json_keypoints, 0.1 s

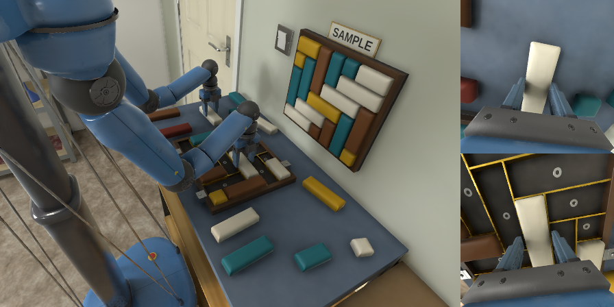R 506 -49 47, 0 0 -100, 100 1 0, 58. L 537 340 34, 0 0 -100, 100 9 0, 48. Base. Camera 99 -677 741, 36 66 -66, 89 -45 4
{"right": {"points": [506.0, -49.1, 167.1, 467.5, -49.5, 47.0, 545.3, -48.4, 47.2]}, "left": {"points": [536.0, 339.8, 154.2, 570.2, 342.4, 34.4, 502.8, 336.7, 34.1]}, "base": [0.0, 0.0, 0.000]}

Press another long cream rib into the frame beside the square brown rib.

{"right": {"points": [508.3, -51.3, 177.7, 469.8, -51.5, 57.6, 547.5, -50.4, 57.8]}, "left": {"points": [536.1, 339.8, 171.8, 565.6, 342.1, 52.0, 507.9, 337.2, 51.7]}, "base": [0.0, 0.1, 0.000]}
